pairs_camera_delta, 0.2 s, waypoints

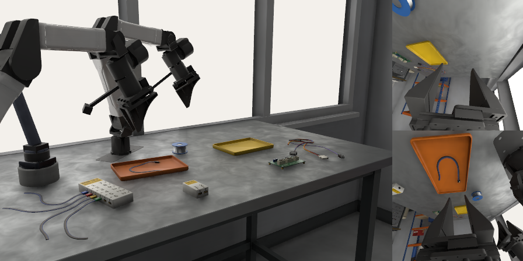R -175 -9 1009, 38 81 44, -56 -17 81, 30. L -39 -102 1327, 53 82 23, -10 -21 97, 62. Camera 336, -1 -98 -22

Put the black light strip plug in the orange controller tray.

done
